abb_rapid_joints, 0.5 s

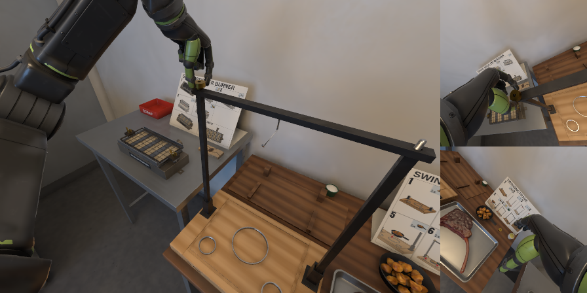R joints 72 140 -64 108 122 -64 -24, 178 -582 1150, 0 0 -100, 100 -9 0, 96, tips 15 -12 123, 21 106 124, 4 106 125, -13 107 122, -28 104 102. L joints 108 39 -61 89 78 -102 40, 513 186 1300, 1 -1 -100, -99 14 -1, 11, tips 7 -29 124, 24 -64 125, 7 -45 69, -10 -42 62, -22 -40 56. Torso joints 458. Base. Head 16 37. Camera 104 22 1441, 77 21 -60, 27 -96 0
T_ROB_R: MoveAbsJ [71.6,139.9,-64.1,108.2,122.4,-64.0,-24.2], vmax, fine, tool0;
T_ROB_R: g_MoveTo 96.0;
T_ROB_R: Set_thumb [15.0,-12.1,123.1];
T_ROB_R: Set_index [21.1,105.7,124.2];
T_ROB_R: Set_middle [4.0,106.4,125.3];
T_ROB_R: Set_ring [-12.5,106.7,121.6];
T_ROB_R: Set_little [-28.1,104.4,102.2];
T_ROB_L: MoveAbsJ [108.0,38.8,-61.3,89.5,78.0,-102.0,39.6], vmax, fine, tool0;
T_ROB_L: g_MoveTo 10.5;
T_ROB_L: Set_thumb [6.6,-29.0,124.1];
T_ROB_L: Set_index [24.4,-64.1,125.3];
T_ROB_L: Set_middle [6.5,-45.1,69.3];
T_ROB_L: Set_ring [-10.3,-42.0,62.0];
T_ROB_L: Set_little [-21.8,-40.2,56.1];
Set_torso [458.1];
Set_base [0.0,0.0,0.0];
Set_head [15.5,37.2];

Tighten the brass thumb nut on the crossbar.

T_ROB_R: Set_thumb [14.9,-12.0,123.1];
T_ROB_R: Set_index [21.1,105.6,124.3];
T_ROB_R: Set_middle [3.9,106.3,125.3];
T_ROB_R: Set_ring [-12.6,106.7,121.6];
T_ROB_L: MoveAbsJ [108.0,38.8,-61.3,89.5,78.1,-102.0,39.6], vmax, fine, tool0;
T_ROB_L: g_MoveTo 5.7;
T_ROB_L: Set_thumb [-3.2,-31.5,124.4];
T_ROB_L: Set_index [33.0,-61.3,125.4];
T_ROB_L: Set_middle [6.4,-45.2,68.5];
T_ROB_L: Set_ring [-10.3,-41.9,61.3];
T_ROB_L: Set_little [-21.0,-40.3,55.3];
Set_head [15.4,37.2];
